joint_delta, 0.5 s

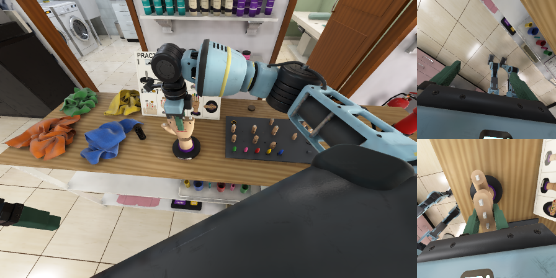R joints 111 22 -79 85 84 -98 0, 549 -90 956, 1 0 -100, 89 -46 1, 30. L joints 125 66 -78 139 -72 101 -105, 327 263 1032, 0 0 -100, 0 -100 0, 110. Torso joints 412. Base. Head -24 51. Camera 180 -31 1312, 57 -26 -78, -41 -91 0

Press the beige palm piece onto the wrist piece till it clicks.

R479501492499482518496470 L500499500499499500499500
